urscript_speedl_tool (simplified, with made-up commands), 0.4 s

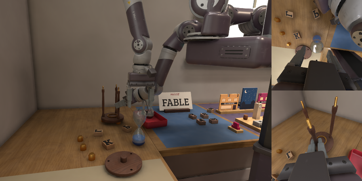R -81 259 857, -76 50 41, 47 0 88, 12. L 22 189 653, 0 100 0, 98 0 20, 74. Base. Camera 365, 1 21 98, 100 -3 0

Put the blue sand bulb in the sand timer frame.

right: speedl(in_tool([0.000, 0.000, 0.000, 0.00, 0.00, 0.00]), a=5)
right: rq_move(255)
left: speedl(in_tool([0.001, 0.000, 0.084, 0.00, 0.00, 0.00]), a=5)
left: rq_move(53)
set_base([0.000, 0.000, 0.000])
